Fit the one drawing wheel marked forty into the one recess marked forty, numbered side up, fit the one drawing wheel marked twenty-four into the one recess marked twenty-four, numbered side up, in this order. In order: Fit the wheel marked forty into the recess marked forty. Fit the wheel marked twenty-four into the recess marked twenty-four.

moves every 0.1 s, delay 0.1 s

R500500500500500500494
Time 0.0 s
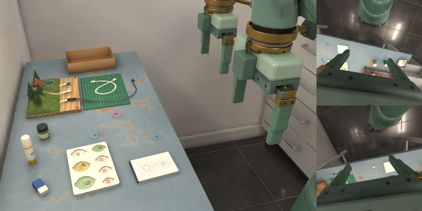C533 R534586432499600500526501403110e572508490 L539577358500600500525500403110e603531325

R495500501 L501494498
R486499503500500501488 L502485495
R476499506 L502477492
R468499508499500501485 L502472490e500500500
R460499510 L503470490e498499500
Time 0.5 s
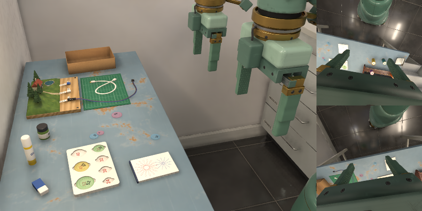C533 R526586434499600500526501403078e570508489 L540570355500600500525500403110e604531326

R455499511499500502485 L503470489e497499503
R454499511 L501470490500500500500e486494479
R455499511500501502500 L501471491e472486450
R455499510500501502485 L502475490e468480444
R454499510499500503500 L503480490e473478454
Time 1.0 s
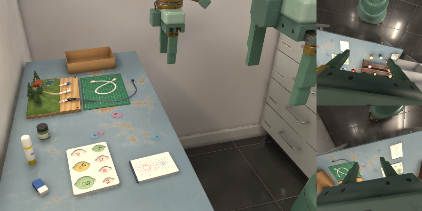C533 R503586440497600499525500403048e561508482 L541554351498600500525500403110e598528316

R454499511499500503496 L503485493
R456499512
R460499511500501502500 L501498500
R467499508 L501499500500500499500
R478499505
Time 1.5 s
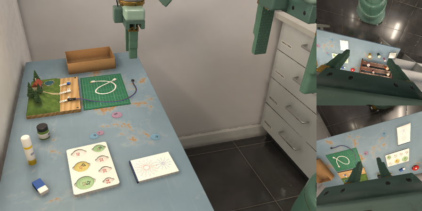C533 R481586445495600498525499403043e549507468 L542549348499600500525500403110e590522303

R490499502
hold
hold
R501500501
hold
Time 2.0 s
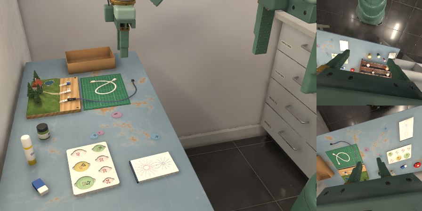C533 R476586446494600498524500403043e545505462 L542549348500600500525500403110e590521302

hold
hold
Le496499497
hold
R500499500e502506507 L500499500e492500492
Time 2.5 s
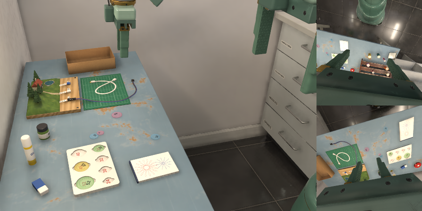C533 R476586446494600498524500403043e545506463 L542549348500600500525500403110e589521302

R500498500e502508509 Le489500490
Re502510509 Le488500489
Re501510509 Le488499490
Re501511509 Le487499489
R500499500500499500500e501512509 Le486499489
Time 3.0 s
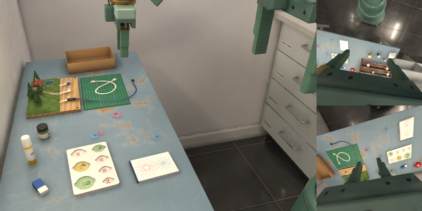C533 R476586446493600498524500403043e546510467 L542549348500600500525500403110e584521297

R500499500e501513509 Le485499490
Re500514509 Le485499490
R501499500e500514509 Le485499490
Re500514509 Le486499492
Re499514508 Le486499492
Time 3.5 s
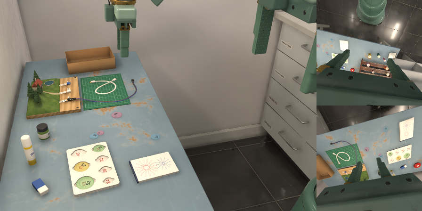C533 R476586446493600498525500403043e546517472 L542549348500600500525500403110e577521291

Re498514508 L501499500e487499493
Re498514508 Le487500494
Re498514507 Le487500494
Re498514507 Le488499495
Re498514506 Le489499495
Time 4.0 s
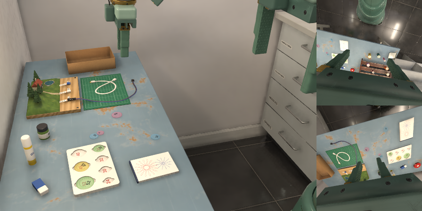C533 R476586447493600498525500403043e546525476 L542549348500600500525500403110e570521288

R501500500e498514506 Le490500496
Re497513506 Le490500496
Re497513506 Le490500497
Re496513505 Le491501497
Re496512505 Le492501498
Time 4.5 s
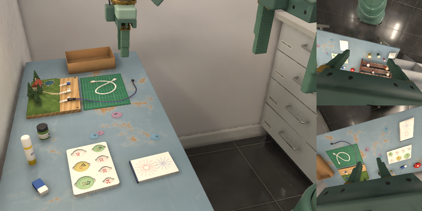C533 R476586446493600498525500403043e544532480 L542549348500600500525500403110e564521285

R501500500e497510504 Le493500498
Re498508503 L501500500e495500498
Re498507502 Le496500499
Re498506501 Le497501499
Re498504501 L500501500e497501500
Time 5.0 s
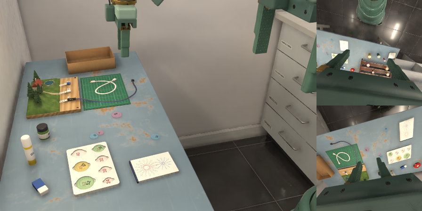C533 R476586446493600498525500403043e543537482 L542549348500600500525500403110e561521284

R500501500 Le498501500
hold
hold
hold
R501500500
hold
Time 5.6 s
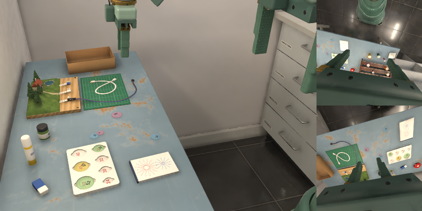C533 R476586446493600498525500403043e542539482 L542549348500600500525500403110e560521284

hold
R500501500 L501501499
R500505500e499502502 L501505499e500486493
R500511500e498506503 L500511500e500476488
R501518500e498512504 L499517500e500477489
R500523500e498516504 L500522500e500485491
R500526500e498519503 L500526500e500492494
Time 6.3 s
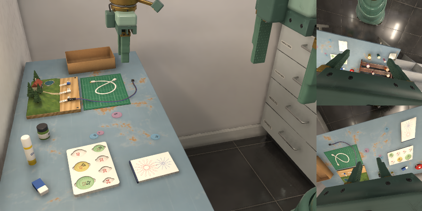C533 R476591446493600498525500403043e542542484 L542554348500600500525500403110e560514280

R500523500e498518503 L500523499e499498496
R501521500e498517503 L500520499e498502497
R501518500500500499500e497516503 L501518500500500499500e498503499
R501519500e497517503 L500518500e497504499
R500520500e498518503 L500519500e497506499
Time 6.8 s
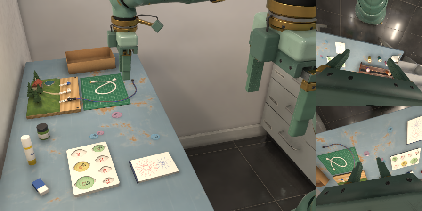C533 R476603446494600498525500403043e541551485 L542566348500600500525500403110e559513278

R500521500e498518503 L500520500e498507499
R500520500e498517504 L501520500e497507499
R501519500e498518504 L501520500e497507500
R501519500e498518504 L500520500e497507500
R500519500e498518504 L500519500e497506500
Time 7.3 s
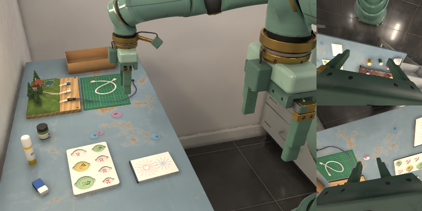C533 R476615446494600498525500403043e539561487 L541578348501600500525500403110e557517278

R501521500e498518504 L501520500e497505501
R501519500e498517504 L501519500e498503502
R500513500500500501500e498514505 L501514500500500501500e499500502
R500507500e498509505 L501507500e502495503
R501502500 Le503492503
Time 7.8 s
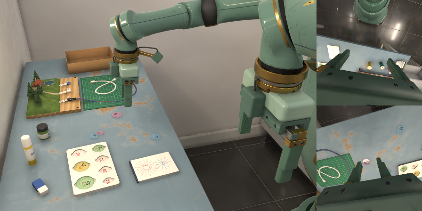C533 R475625446494600498525500403043e538570489 L541588348500600500525500403110e556519279

R501499500
hold
L501501500
hold
R498499501
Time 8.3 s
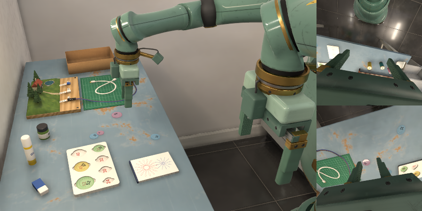C533 R476625446493600498525500403043e538571490 L542588348500600500525500403110e557517279

R491496502
R484497504
R479504505
R479511505
R486515503
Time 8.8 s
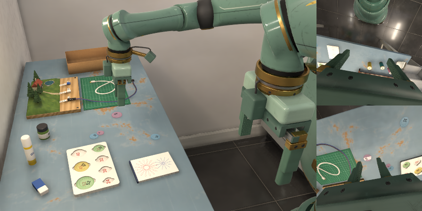C533 R469625448494600498525500403043e535572487 L542588348500600500525500403110e557517279

R493514502
R498508501
hold
hold
hold
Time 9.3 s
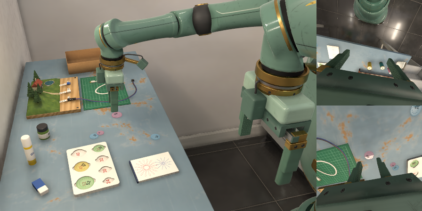C533 R465630449494600498525500403043e533574483 L542588348500600500525500403110e557517279

hold
R502505500
R503511500
R503515500
R503515500500500501500
R502512499
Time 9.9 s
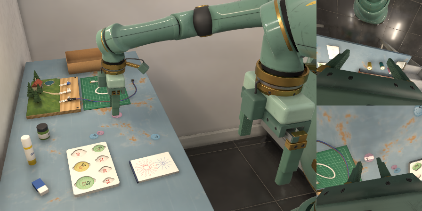C533 R466634449494600499525500403043e534576483 L542588348500600500525500403110e557517279

R501508500
R501504500
hold
hold
R501501500499500500493
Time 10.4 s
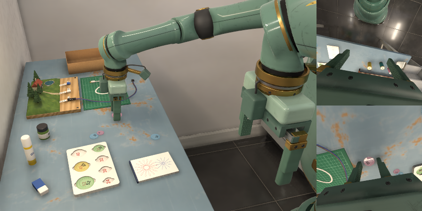C533 R466638449493600499525500403043e535577483 L542588348500600500525500403110e557517279

hold
hold
hold
R501501499500500499492
hold
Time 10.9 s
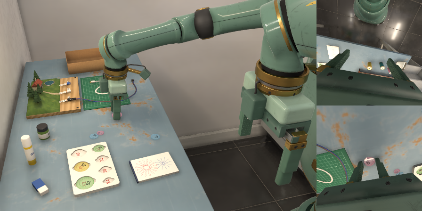C533 R466638449492600498525500403030e535577484 L542588348500600500525500403110e557517279

hold
hold
R499492496500500500497
R498484492
R494480483
R489482473
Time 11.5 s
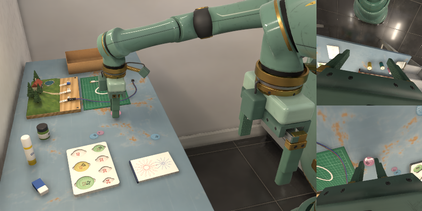C533 R466635447493600498525500403031e534576483 L542588348500600500525500403110e557517279

R485488464
R482494458
R481498455
R481499454
R482500455
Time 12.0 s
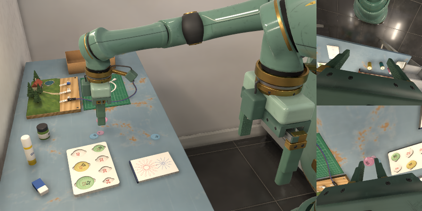C533 R458630428494600498525500403031e523576467 L542588348500600500525500403110e557517280

R483502457499500501500
R484505462
R487508469
R491509478
R494508487
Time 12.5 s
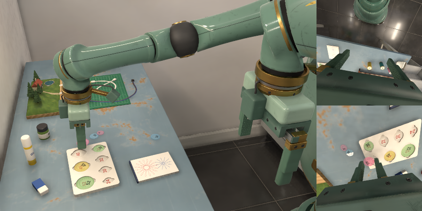C533 R450631408494600498525500403031e515575444 L542588348500600500525500403110e557517280

R498505494
R500502499
hold
hold
R500501501
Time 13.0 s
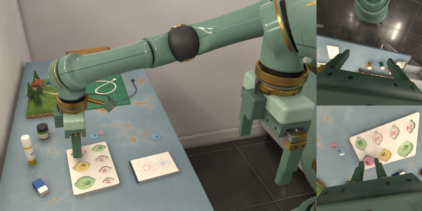C533 R447634403493600498525500403031e515575439 L542588348500600500525500403110e557517279

R499503501
R499503501
R500502501
hold
hold
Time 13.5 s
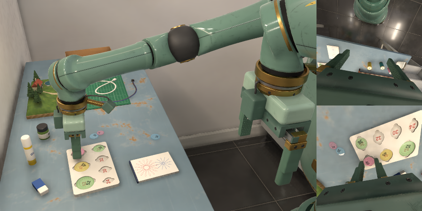C533 R447636403493600498525500403031e515576439 L542588348500600500525500403110e557517279

hold
hold
hold
R501499500
hold
hold
hold
R500499500500500500507
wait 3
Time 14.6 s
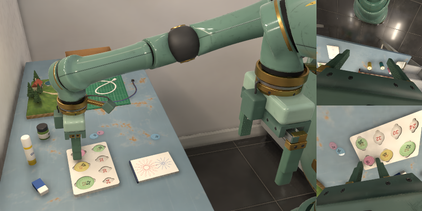C533 R447636404493600498525500403038e515576439 L542588348500600500525500403110e557517279

R501497500
R501492500
R501488500
R501486500
R500489500
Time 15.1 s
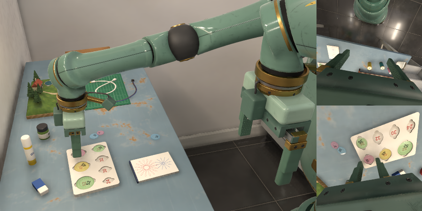C533 R447633403493600498525500403038e515575440 L542588348500600500525500403110e557517279

R500494500
hold
hold
R504497508500495500500
R508495516500489500500
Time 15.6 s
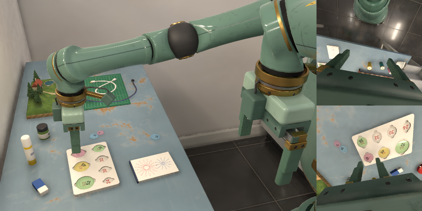C533 R447630403493600498525500403038e514574440 L542588348500600500525500403110e557517279

R510496521500485500500
R512498523500484500500
R512499524500484500500
R512500524500484499493
R511502524500483499500
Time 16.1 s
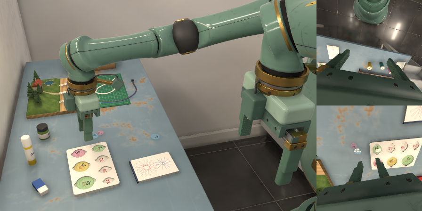C533 R452629414493600496549500413038e518576454 L542588348500600500525500403110e557517279

R511505523501484500500
R510506520500489500500
R508507516500493500500
R505505509
hold
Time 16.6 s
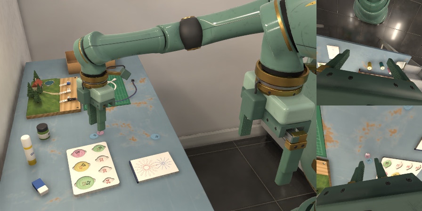C533 R457631425495600495568500427031e523579465 L542588348500600500525500403110e557517279

hold
hold
R500504500
R499509500
R500512500
R500512501
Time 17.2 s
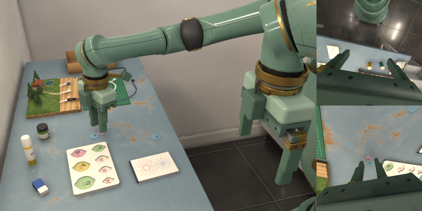C533 R458634426495600495569500427031e523580465 L542588348500600500525500403110e557517279

R500509500
R500506500500500500500
hold
hold
hold
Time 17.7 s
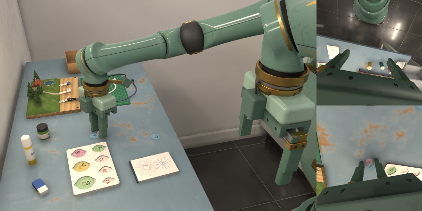C533 R457638426495600495569500427030e524581464 L542588348500600500525500403110e557517279

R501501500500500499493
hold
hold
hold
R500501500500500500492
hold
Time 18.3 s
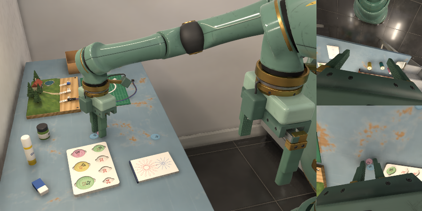C533 R457638426496600496569500427024e523581464 L542588348500600500525500403110e557517279

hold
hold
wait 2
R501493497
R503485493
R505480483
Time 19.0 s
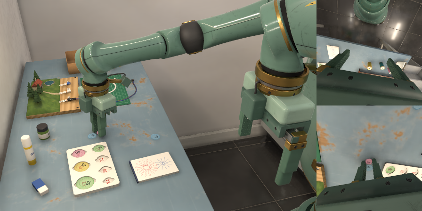C533 R458636425496600496569500427019e523581464 L542588348500600500525500403110e557517279

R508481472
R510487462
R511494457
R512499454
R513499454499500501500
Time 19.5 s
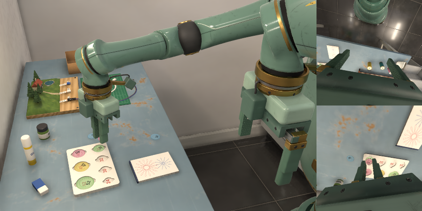C533 R462630407496600496569500427019e520579458 L542588348500600500525500403110e557517279

R512500454
R512502456
R511505461
R508508469
R506509479
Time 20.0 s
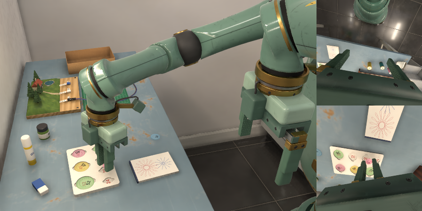C533 R468632384495600495569500427019e517581444 L542588348500600500525500403110e557517280

R504508487
R502505494
hold
hold
hold
R500501500
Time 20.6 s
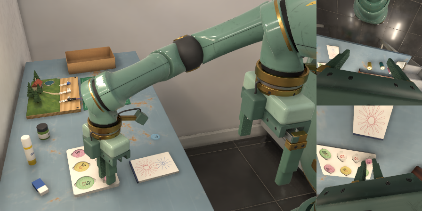C533 R470635379494600495569500427019e518582439 L542588348500600500525500403110e557517279

R500502499
R500502499
hold
R501501501
hold
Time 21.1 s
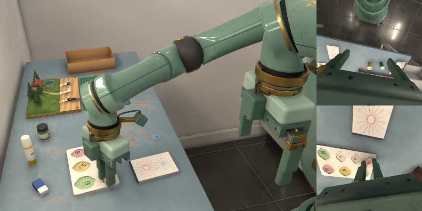C533 R469635379494600495569500427019e518583439 L542588348500600500525500403110e557517279

hold
hold
R500499500500500500507
hold
hold
hold
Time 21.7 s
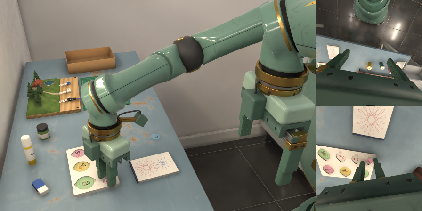C533 R469636379495600495569500427026e518583439 L542588348500600500525500403110e557517279

R501496500
R501489500
R502480501500500500514
R504473501
R508469502500500500516
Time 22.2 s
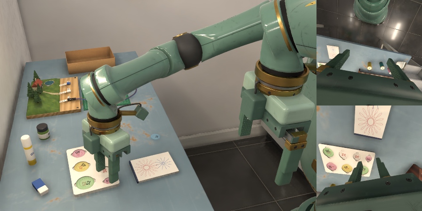C533 R470630379494600494569500427040e517581440 L542588348500600500525500403110e557517279

R513469503
R515473504500500499504
R514480504
R510488503
R505495501501500500500
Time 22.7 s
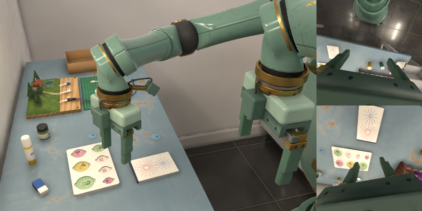C533 R476617381494600494569500427060e515574446 L542588348500600500525500403110e557517279

hold
hold
R500499500
hold
hold
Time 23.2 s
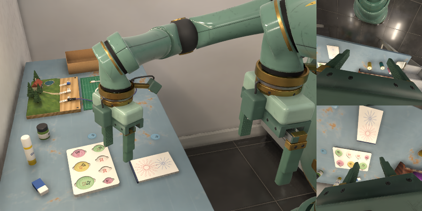C533 R477616381494600495568500427060e515573446 L542588348500600500525500403110e557517279

hold
hold
hold
hold
hold
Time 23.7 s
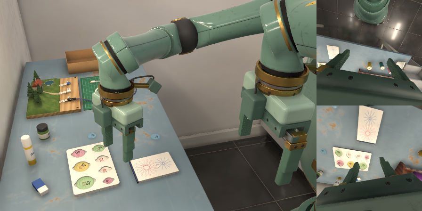C533 R477616381494600495569500427060e515573446 L542588348500600500525500403110e557517279

done
